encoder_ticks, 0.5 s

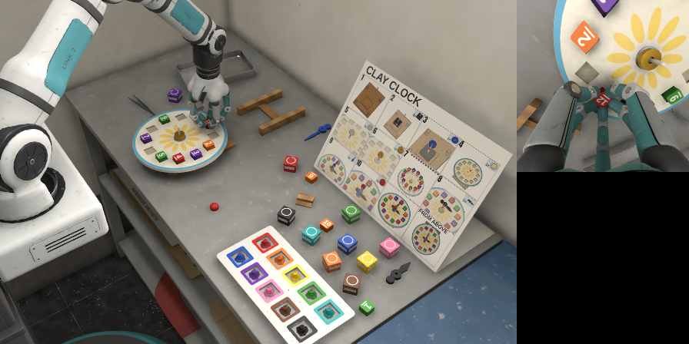R joints -24 51 90 6 42 -62, 578 255 841, -7 5 -100, 14 99 4, 22, tips 0 -20 146, 19 -7 147, 11 14 146, -11 15 146, -17 -6 146. Torso joints 718. Base. Camera -1 -877 1838, 39 61 -69, 82 -57 -3
1771,2624,3067,2118,2530,1342,22,0,-20,146,19,-7,147,11,14,146,-11,15,146,-17,-6,146,718,0,0,2048

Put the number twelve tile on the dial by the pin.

1771,2623,3068,2118,2531,1342,27,0,-23,146,21,-7,146,12,16,146,-13,18,146,-19,-6,146,718,0,0,2048
